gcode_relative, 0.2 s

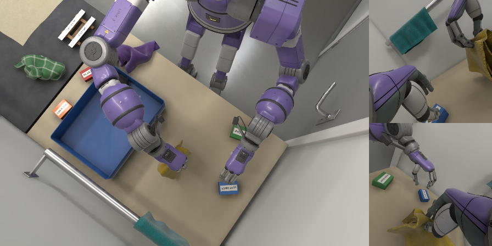R 544 60 157, 2 6 -100, 25 97 6, 6, tips 16 38 124, 22 59 125, 4 59 125, -13 54 122. L 521 243 117, 40 -6 -91, -90 14 -41, 40, tips 15 -19 124, 21 -74 125, 4 -75 125, -13 -75 121. Base. Camera 576 99 1302, -14 -5 -99, -36 93 0

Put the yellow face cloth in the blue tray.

T1 G91 G1 X0.6 Y-3.9 Z6.9 A0.6 B-0.3 C-1.5 S0.0
T2 G91 G1 X0.0 Y0.0 Z0.0 A0.0 B0.0 C0.0 S40.7
